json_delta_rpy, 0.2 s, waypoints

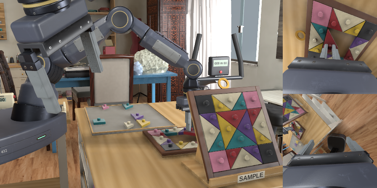R 603 -237 1125, 0 39 -92, 4 -92 -39, 110. L 555 447 857, 0 0 -100, -57 -82 0, 14. Base. Camera 919 -591 1197, -48 86 -19, 87 49 -1

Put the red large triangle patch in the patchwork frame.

{"right": {"position": {"x": 0.2, "y": 0.2, "z": -0.1}}, "left": {"position": {"x": -0.1, "y": 0.3, "z": -12.5}, "rotation": {"roll": 0.0, "pitch": 0.1, "yaw": 0.5}, "grip": 0.10}, "base": {"forward": 0.1, "left": 0.0, "turn_left": 0.0}}
